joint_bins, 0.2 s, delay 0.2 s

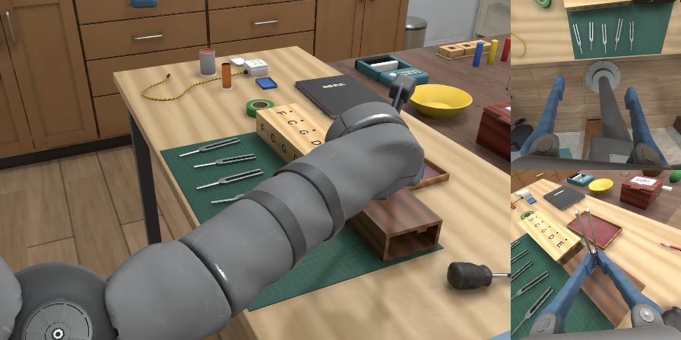R joints 50 15 -50 70 -121 57 -53, 695 54 883, 36 74 -57, 91 -42 2, 3. L joints 107 53 -80 128 -111 127 -142, 364 201 1124, 0 0 -100, 7 -100 0, 124. Camera 444 -571 1275, 8 85 -51, 99 -10 -1

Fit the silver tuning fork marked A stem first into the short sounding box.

127 128 128 127 129 127 127 0 128 128 128 128 128 128 128 255
